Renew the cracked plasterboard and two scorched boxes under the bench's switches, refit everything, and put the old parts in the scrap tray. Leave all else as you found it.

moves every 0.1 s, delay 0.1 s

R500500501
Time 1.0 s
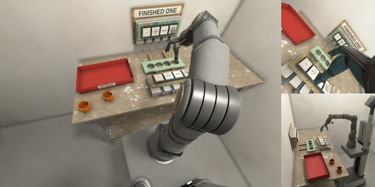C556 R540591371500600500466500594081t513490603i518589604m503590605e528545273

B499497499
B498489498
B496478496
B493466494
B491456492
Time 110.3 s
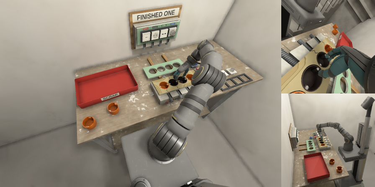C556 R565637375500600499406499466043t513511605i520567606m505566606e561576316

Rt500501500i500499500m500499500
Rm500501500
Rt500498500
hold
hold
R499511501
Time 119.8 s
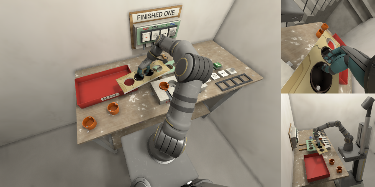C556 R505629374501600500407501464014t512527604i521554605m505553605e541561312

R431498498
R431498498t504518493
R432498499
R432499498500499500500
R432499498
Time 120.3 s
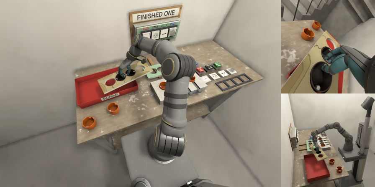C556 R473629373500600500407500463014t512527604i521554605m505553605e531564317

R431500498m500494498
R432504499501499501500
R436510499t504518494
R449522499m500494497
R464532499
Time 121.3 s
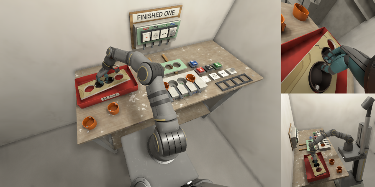C556 R438647372500600500408500461015t513527604i520555606m505552605e510580327

R501508500
R501501500
hold
hold
hold
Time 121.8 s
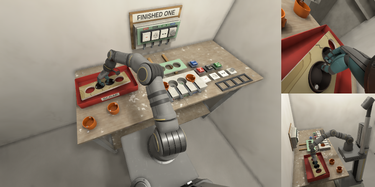C556 R438650373500600500408500461015t513527604i520555606m505553605e510582328

hold
R502499500
Rt502517493
hold
hold
Rt502517494
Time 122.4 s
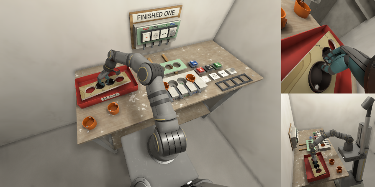C556 R438650373500600500408500461015t513527604i520555606m505553605e510582328

hold
Rt502517494
hold
hold
hold
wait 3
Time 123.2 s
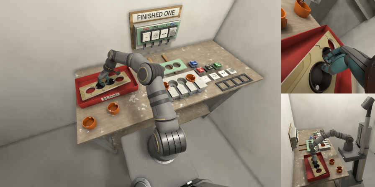C556 R438650373500600500408500461015t513527604i520555606m505552605e510582328

Rt502518494
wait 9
Ri498487495
hold
Rm501496498
Rm501496499
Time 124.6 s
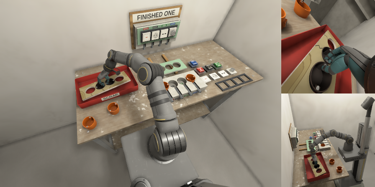C556 R438650373500600500408500461015t512527604i520555605m505553605e510582328

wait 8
Rt502513496i499491497m500497499
Rt501504499i500497499m500499500
Rt500499500i500501500m500501500
Rt500499500i499501500m500502500
Rt500498500i499502500m500502500
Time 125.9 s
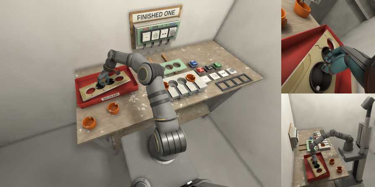C556 R438650373500600500408500461017t512525604i520556605m505553605e510582328

Rt500498500i500502500m500503500
Rt500493500i500506500m500507500
Rt500488500i500511500m500514500
Rt501484500i500515500m500518500
Rt501482500i500517500m500517500
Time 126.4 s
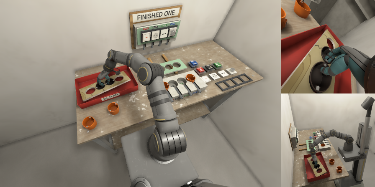C556 R438650373500600500408500461027t512520604i520561605m505559605e510582328

Rt501482500i500518500m500516500
Rt500484500i500514499m500513500
Ri500506499
hold
hold
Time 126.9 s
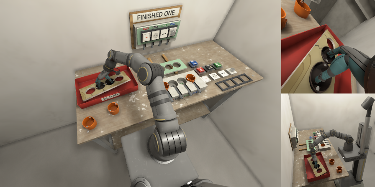C556 R438650373500600500408500461078t513494605i520586605m505584606e510582328

hold
R501498500
R501492500
R500484500
R500476500
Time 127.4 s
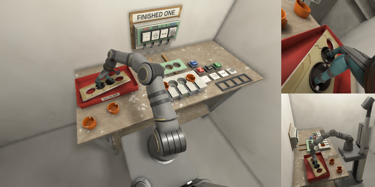C556 R438649373500600500408500461080t513492604i519583606m505586605e510582328

R500470500
R501462500
R500457496500501500500
R497461486500506500500
R495472476500513500500
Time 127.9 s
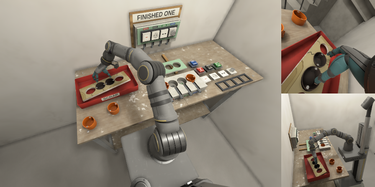C556 R438635372500600501408500462080t513492604i519582606m505586605e510577326

R495484474500522500500
R497493476499530500500
R496497475499534500500
R495499471500536500500
R494499467500536500500
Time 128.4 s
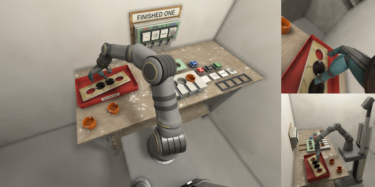C556 R436629362500600500400500497080t513492604i519582606m505586605e515562314

R494500466500536500500
R494500465500536500500
R494500465500536500500
R493499464500536500500
R493499465500536500500
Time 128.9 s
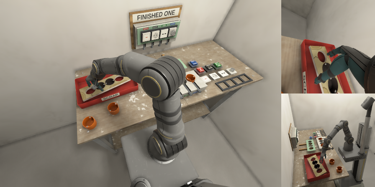C556 R433629347501600500412501548080t513492604i519582606m505586605e513551294

R492499465500536501500
R492499465500536501500
R492499465500536501500
R492499465501537500500
R492499466501537500500
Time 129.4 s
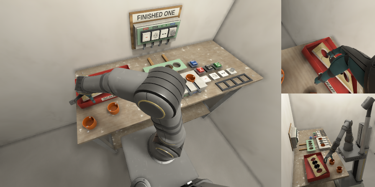C556 R430629332500600499447501585080t513492604i519582606m505586605e510548281

R493499466501537500500
R493499468500536501500
R494500470500536501500
R495501474500536500500
R496502478500536500500
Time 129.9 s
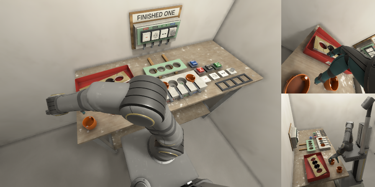C556 R427629318500600500497500600080t513492604i519582606m505586605e502551278

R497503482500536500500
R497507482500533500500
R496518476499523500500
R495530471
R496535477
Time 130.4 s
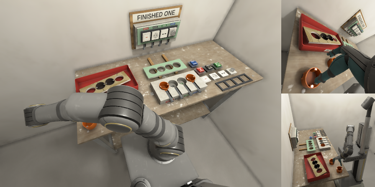C556 R425633309500600500541500591080t513492604i519582606m505586605e490557276

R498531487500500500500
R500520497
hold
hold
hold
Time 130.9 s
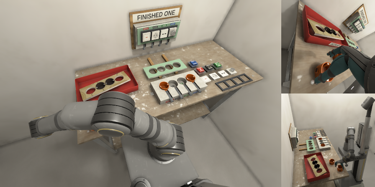C556 R424643304500600500542500591080t513492604i519582606m505586605e485561275

hold
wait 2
R512493499
R524487497
R538488495
R544495493
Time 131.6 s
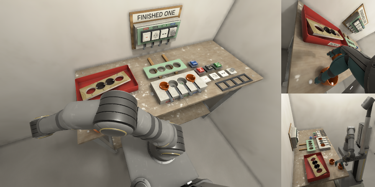C556 R427641304500600500542500591080t513492604i519582606m505586605e488558275

R538505494
R527511496
R514510499
hold
hold
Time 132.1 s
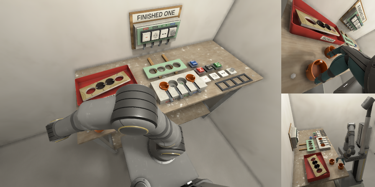C556 R440642301500600500542500591080t513492604i519582606m505586605e497552274

R501500501
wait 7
R500499497500504500500
R499499493500508500500
R499499492500508500500
hold
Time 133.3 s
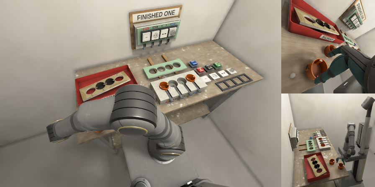C556 R441643301500600500544500590080t513492604i519582606m505586605e497553274

R500500499
hold
hold
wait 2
R501507501499497500500
R501514500499495501500
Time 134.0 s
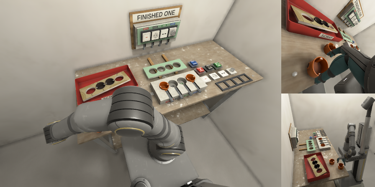C556 R440643299500600500549499587080t513492604i519582606m505586605e496554273

R501520500500495500500
R501519500
R501513501500499500500
hold
hold
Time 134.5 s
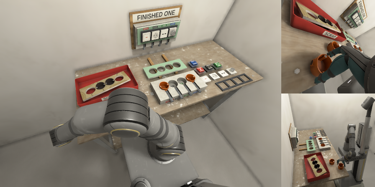C556 R440650299500600500545500589080t513492604i519582606m505586605e493555273

R501500501
hold
Rt500505501i501502499m500497500
Rt500507501i501500499m500495500
Ri500500499
Rt500504500i500502499m500495500
Rt500503500m500495500
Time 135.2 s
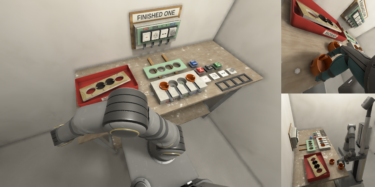C556 R440650299500600500545500589072t513497605i520580607m505583605e493555273

Rt500503500i500503498m500495500
Rt500503500i500508498m500495500
Rt500503500m500495500
Rt500503500m500495500
Rt500504500i501500500m500498500
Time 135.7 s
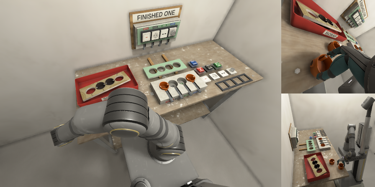C556 R440650299500600500545500589065t513502605i519583606m505576605e493555273

Rt500511500i500495501m500496499
Rt500517500i500492502m500493499
Rt500515500m500492499
Rt500514499i500495501m500488499
hold
Rm500487498
hold
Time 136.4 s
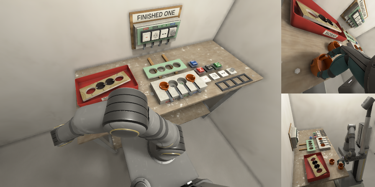C556 R440650299500600500545500589059t513506605i520578607m505577605e493555273

hold
R501483501
R501466502
R500449507
R500444516500499500500
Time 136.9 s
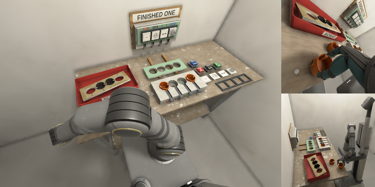C556 R440646299500600500545500589059t514505605i520578607m505576605e495554273

R499449532500493500500
R499461547500487500500t499514499m500488499
R499476559500483500500
R500488565500481500500
R503496568500481500500
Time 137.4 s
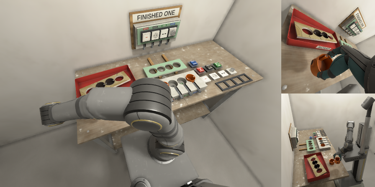C556 R439627312500600499534501594059t513505605i520578607m505576605e505549276

R506499569501481500500
R512500568501484501500
R516500567501486501500
R523500565500487501500
R527500563500488500500
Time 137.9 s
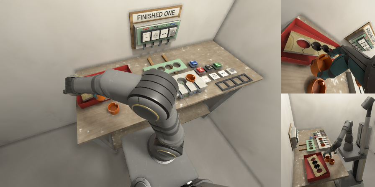C556 R442626340500600500510500600059t513505605i520578607m505576605e507549281

R533500561500488500500
R536500558501488500500
R542500555501488501500
R545499551501489501500
R550499546500489500500
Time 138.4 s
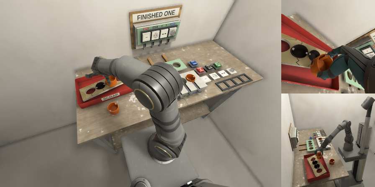C556 R454626363500600499494501600059t513505605i520578607m505576605e510549287

R554499542500489500500
R558500537500488500500
R561500532501487500500
R563500526501486500500
R565499522501486500500t498514499i500499500
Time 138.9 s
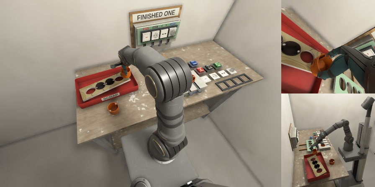C556 R478626383500600499476501597059t513505605i520578607m505576605e516549292

R565499520500486500500
R566499520500485500500
R565500521500482500500
R565500522500478500500
R565500523500476500500
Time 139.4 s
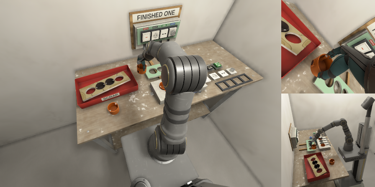C556 R505626391500600499456500590059t512506605i520578607m505576605e527550297

R564503523501475500500
R560510522501476500500
R553519520501478500500t501514500
R538529515500485499500
R524535510
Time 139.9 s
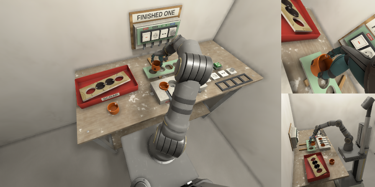C556 R530629401499600500428500569059t512506605i520578607m505576605e539560311

R511534504
R504528501500500500500
R501517500
hold
hold
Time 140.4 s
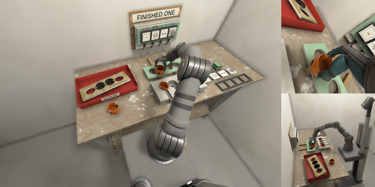C556 R536642403500600500424500564059t513506605i520578607m505576605e544567317

hold
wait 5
Rt500507500m500494500
Rt499500500i500499500m500499500
Rt500499500i500501500m500501500
Rt500499500i500502500m500502500
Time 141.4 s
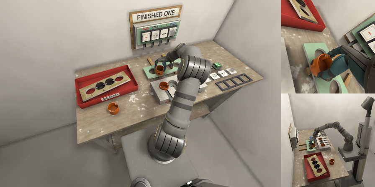C556 R536642403500600500424500565060t513505605i520578607m505577605e544567317

R499500500t500498500i500503500m500502500
Rt500497500i500503499m500503500
Rt500491500i500505499m500507500
Ri500506498
Rt500494499i500507498
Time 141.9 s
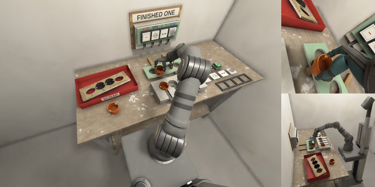C556 R536642403500600500424500565069t512499605i520581607m505582605e544567317

Ri500504499
Ri500502499
hold
R500499500500504500500
R500499500500513500500
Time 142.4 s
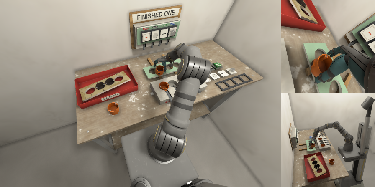C556 R536642403500600500424500565079t512494604i520585605m505586605e544567317

R500499500500522500500
R500499500500528500500
R500498500500527500500
R499498501500523500500
R500499500500516500500
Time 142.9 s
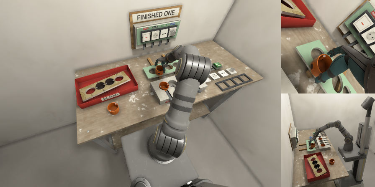C556 R536642403500600500448500585080t512493604i520586605m505586605e540562313

R500501500
R500502500
hold
hold
hold
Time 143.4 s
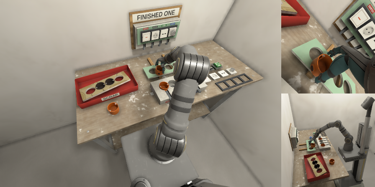C556 R536642403499600500457500590080t512493604i520586605m505586605e538560312

hold
Rt500506500i500494500m500495500
hold
Rt500506500i500495500m500495500
Rt500505500i500495500m500495500
Rt500506500i500494500m500495500
Rt500506500m500495500
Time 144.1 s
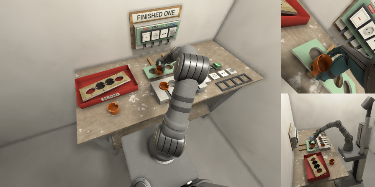C556 R536642403499600500457500590067t513500604i520579605m505580605e538560312

Rt500502500i500499500m500495500
Ri500499500m500499500
Rt500508501i500496501m500497500
Rt501515500i500493501m500495500
Rt501519499i499491500m500492499
Ri499491500
hold
Ri499491500
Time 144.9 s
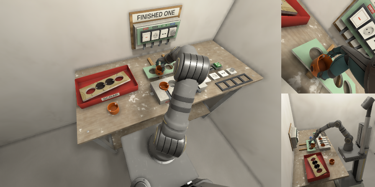C556 R536642403499600500457500590058t513505605i520575606m505576605e538560312

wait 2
R501483499
R503468495500499500500
R510461486500494499500
R517468475500487500500
R524481465500478500500
R528490459500471500500
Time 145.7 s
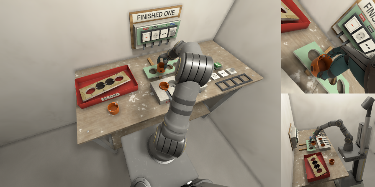C556 R539632399500600500452500588058t513505605i520575606m505576605e538556307

R532496453500466500500
R534499450500465500500
R531501453499466500500
R526502461499470500500
R519507472499480500500
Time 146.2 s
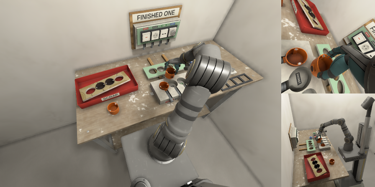C556 R550629382500600501421500562058t513505605i520575606m505576605e545555301

R513512482
R507512490
R503507496499499500500
hold
hold
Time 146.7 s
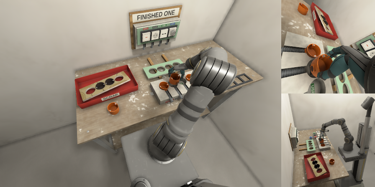C556 R557633372500600500410500543058t513505605i520575606m505576605e548556301

hold
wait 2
R499503499498491501500
R499506498497483502500
R499510498497482502500
R500512499498488501500t499517499
